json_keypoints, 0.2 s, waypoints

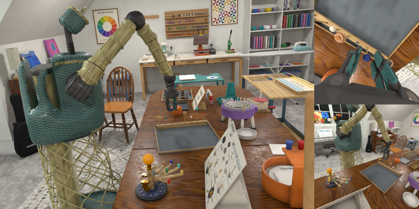R 680 51 924, 1 0 -100, -100 -7 -1, 37. Base. Camera 132 -1646 1560, 24 92 -32, 96 -27 -8
{"arm": {"points": [679.3, 50.4, 1043.5, 708.4, 52.6, 923.8, 652.0, 48.5, 923.3]}, "base": [0.0, 0.0, 0.000]}

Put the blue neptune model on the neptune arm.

{"arm": {"points": [678.7, 51.2, 1039.8, 707.9, 53.3, 920.0, 651.5, 49.3, 919.5]}, "base": [0.0, 0.2, 0.000]}
